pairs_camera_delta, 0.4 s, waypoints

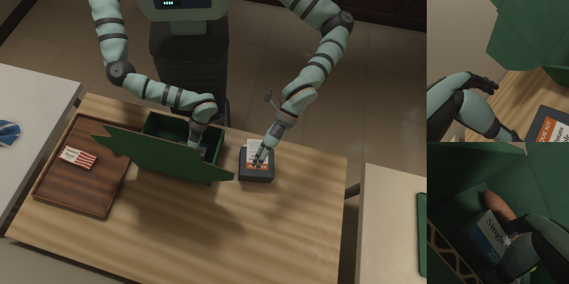R -81 27 946, -22 32 92, -27 89 -37, 47, tips 13 9 104, 18 68 105, 3 68 105. L 151 33 754, -12 58 80, 50 -67 56, 81, tips 13 10 103, 20 -89 104, 5 -89 105. Base. Camera 903, -2 -39 -92

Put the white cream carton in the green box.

R: position x=+0 y=+1 z=+0 rotation rx=+0.2 ry=-0.1 rz=-0.5 grip=+5 thumb thumb_x=+0 thumb_y=-3 thumb_z=+0 index index_x=+0 index_y=+3 index_z=+0 middle middle_x=+0 middle_y=+3 middle_z=+0 | L: position x=-1 y=+0 z=+0 rotation rx=+0.0 ry=+0.1 rz=+0.0 thumb thumb_x=+0 thumb_y=+0 thumb_z=+0 index index_x=+0 index_y=+0 index_z=+0 middle middle_x=+0 middle_y=+0 middle_z=+0 | base forward=+0 left=-1 turn_left=+0.0
